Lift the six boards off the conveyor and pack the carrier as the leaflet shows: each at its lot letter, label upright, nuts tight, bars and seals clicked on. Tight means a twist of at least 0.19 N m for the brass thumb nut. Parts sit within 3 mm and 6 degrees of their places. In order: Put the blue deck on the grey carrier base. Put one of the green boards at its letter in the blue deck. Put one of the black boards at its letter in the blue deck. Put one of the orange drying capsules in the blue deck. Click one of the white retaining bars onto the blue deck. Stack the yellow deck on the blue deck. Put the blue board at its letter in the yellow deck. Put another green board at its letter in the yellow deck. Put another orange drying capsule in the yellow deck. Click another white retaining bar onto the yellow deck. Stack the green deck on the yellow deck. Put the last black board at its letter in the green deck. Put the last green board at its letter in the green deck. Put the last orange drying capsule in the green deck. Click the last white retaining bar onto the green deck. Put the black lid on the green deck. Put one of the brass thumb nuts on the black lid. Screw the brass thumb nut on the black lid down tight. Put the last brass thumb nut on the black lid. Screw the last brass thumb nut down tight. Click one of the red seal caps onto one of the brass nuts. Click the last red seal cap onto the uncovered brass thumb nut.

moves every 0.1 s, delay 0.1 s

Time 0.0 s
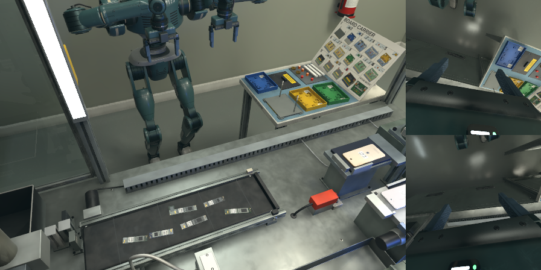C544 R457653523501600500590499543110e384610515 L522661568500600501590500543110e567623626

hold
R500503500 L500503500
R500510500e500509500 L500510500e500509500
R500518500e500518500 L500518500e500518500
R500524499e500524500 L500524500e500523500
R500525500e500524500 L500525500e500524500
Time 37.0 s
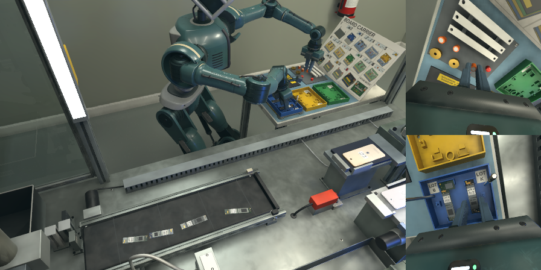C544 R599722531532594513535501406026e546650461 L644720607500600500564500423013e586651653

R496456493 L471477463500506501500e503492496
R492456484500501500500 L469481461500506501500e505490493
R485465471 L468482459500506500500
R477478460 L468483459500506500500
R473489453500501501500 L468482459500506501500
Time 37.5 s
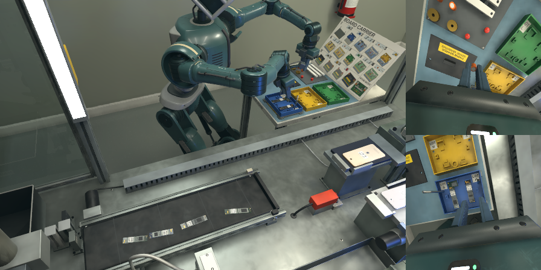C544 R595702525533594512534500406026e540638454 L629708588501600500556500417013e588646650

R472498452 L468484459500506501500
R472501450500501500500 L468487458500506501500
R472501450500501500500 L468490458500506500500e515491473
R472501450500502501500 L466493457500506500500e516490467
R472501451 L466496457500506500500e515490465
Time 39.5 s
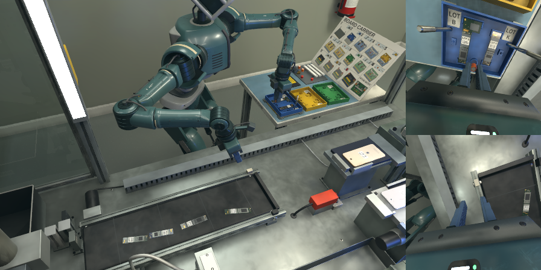C544 R528702426534594509526500403032e436655434 L589720537500600501535501406013e604649608

R459505461e479509517
R459505461499501501500
R459506461499502501500
R460506461
R460505462e494504506
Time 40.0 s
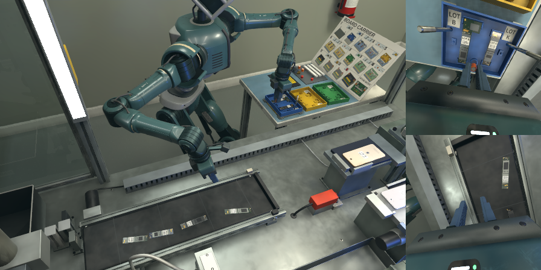C544 R506704405534594508524500403032e426659442 L589720537500600501535501406013e604649608

R459505462500501500500e497503503
R459505461e500501500
R459505460499502501500e504499496
R460505461e508499492
R460505461e511498490
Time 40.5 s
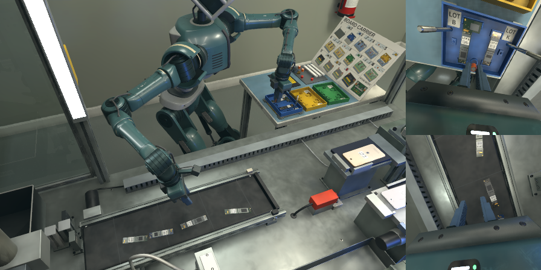C544 R484707385534594508522500403032e425660443 L589720537500600501535501406013e604649608

R461507462500501500500
R464511464
R469516469499501501500
R479520479
R490520489499501501500
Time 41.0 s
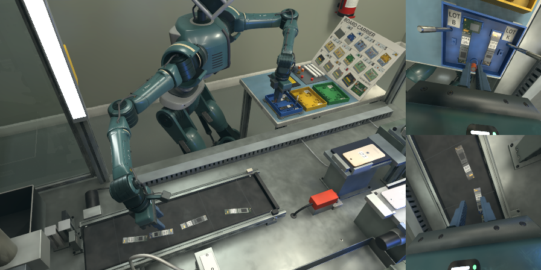C544 R464712366534594508521501402032e433657436 L589720537500600501535501406013e604649608

R496515495
R499508498
hold
hold
hold
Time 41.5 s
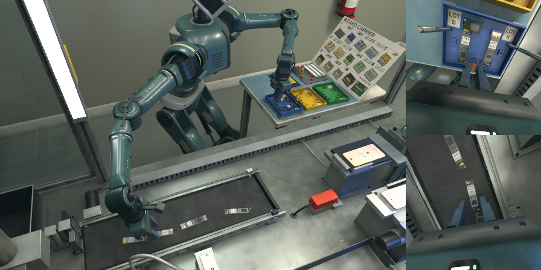C544 R461719364534594507520500402032e436657434 L589720537500600501535501406013e604649608

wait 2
L500507499
L500513499
L500513499
L501508499
L500506500
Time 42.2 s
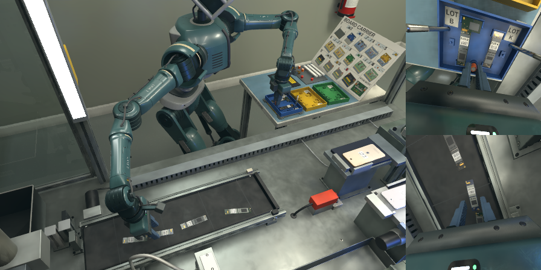C544 R461719364533594507520500402032e436657434 L589724536500600501535501406013e604651607

L500505501
L500504501
hold
L500500500
hold
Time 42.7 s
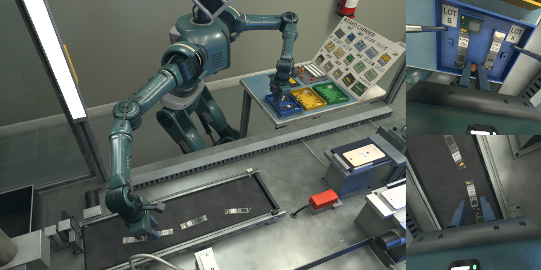C544 R461719364533594507520500402032e436657434 L589727536500600501535501406013e604652607

L500500500500500500510
L500500500500500500507
hold
L500500500
L500499500
L500494500e501495500
